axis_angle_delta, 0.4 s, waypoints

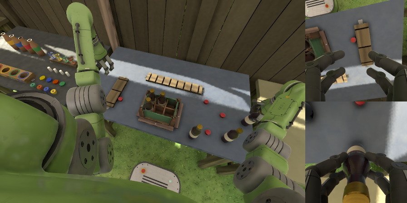R 589 -443 113, 0 0 -100, 100 0 0, 29, tips 19 -22 146, 18 23 146, -18 24 146, -18 -23 146. L 494 422 312, 0 0 -100, 22 98 0, 42, tips 19 29 147, 18 -29 147, -18 -29 147, -18 29 146. Base. Camera 100 21 806, 49 17 -85, 32 -95 0

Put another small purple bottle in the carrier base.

right position: -1.4 6.0 4.4; gripper: 1.4; thumb: -0.1 2.3 -1.0; index: 0.0 -3.3 -1.5; middle: 0.0 -3.3 -1.4; ring: 0.0 3.2 -1.4
left position: -0.1 0.0 0.0; rotation: -0.96 -0.28 0.00 0.1; gripper: 4.2; thumb: 0.0 0.0 0.0; index: 0.0 0.0 0.0; middle: 0.0 -0.1 0.0; ring: 0.0 0.0 0.0
base: 0.0 0.0 0.0
